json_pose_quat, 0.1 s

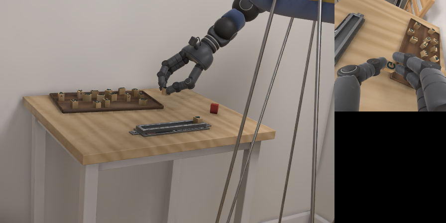R 600 -384 887, 36 64 -68, 93 -26 25, 13, tips 0 -18 176, 15 14 176, -15 20 179. Base. Camera -189 944 1273, 49 -82 -29, -84 -53 9
{"arm": {"position": [0.600, -0.384, 0.887], "rotation": [0.139, -0.699, -0.592, -0.377], "gripper": 0.013, "thumb": [0.000, -0.018, 0.176], "index": [0.015, 0.014, 0.176], "middle": [-0.015, 0.020, 0.179]}, "base": [0.000, 0.000, 0.000]}

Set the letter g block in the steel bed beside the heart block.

{"arm": {"position": [0.540, -0.355, 0.886], "rotation": [0.143, -0.697, -0.592, -0.379], "gripper": 0.000, "thumb": [0.000, -0.012, 0.174], "middle": [-0.015, 0.011, 0.176]}}
